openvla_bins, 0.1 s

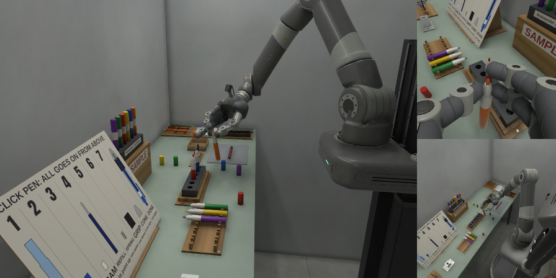R 26 -26 1133, -54 68 -50, -77 -15 63, 8, tips 0 -16 176, 30 8 176, 0 16 179, -30 94 176. Base. Camera 522, -1 -95 -32

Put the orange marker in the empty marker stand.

116 129 133 123 119 134 0 128 128 128 128 128 128 128 128 128 128 128 128 128 128 128
